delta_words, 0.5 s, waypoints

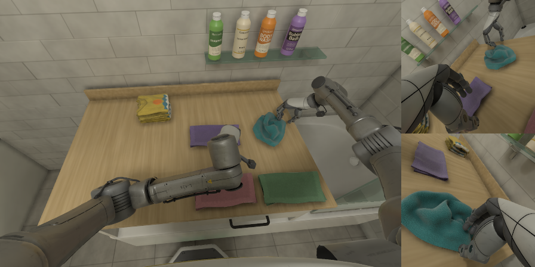R 427 680 600, 0 100 -1, -82 0 57, 30, tips 15 28 134, 25 74 136, 6 74 135, -11 74 131. L 110 585 377, -1 98 17, -34 16 -93, 49, tips 13 -18 134, 25 -84 135, 7 -84 136, -11 -84 131. Base. Head -5 52. Camera 1589, 0 80 60, 100 0 0

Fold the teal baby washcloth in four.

R left 4 up 2 away 1 tipaway 0 open 1t500500500i500500499r500500500 L right 0 open 1t500500500i500500500m500500500r500500500 B500500500
